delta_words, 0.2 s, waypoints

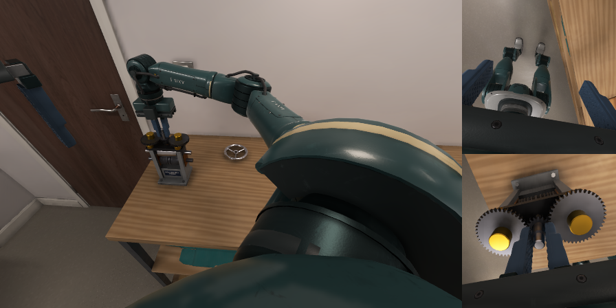R -235 349 507, 0 100 0, 100 0 -7, 17. L -242 128 130, 0 100 0, 58 0 81, 110. Base. Head -54 41. Camera 572, 0 66 75, 100 0 0

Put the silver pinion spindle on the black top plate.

R down 5 near 1 tipaway 0 close 17 L right 0 B500500500
